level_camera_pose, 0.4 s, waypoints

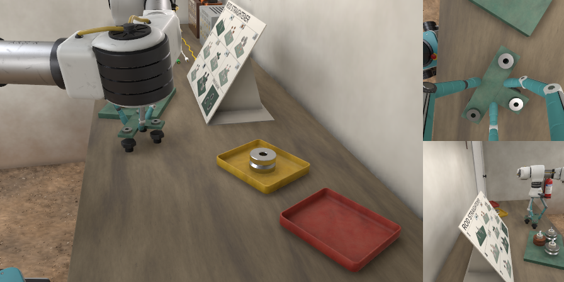R -179 413 899, 0 100 1, 99 0 -15, 42, tips 0 -31 199, 22 13 199, -22 13 198. Base. Camera 465, 0 46 89, 100 0 0
R455603475500600501599500485042t500500500i500500500m500500500 B500500500

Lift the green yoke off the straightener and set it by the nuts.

R455605475501600500599499484027t500517496i485484493m514488495
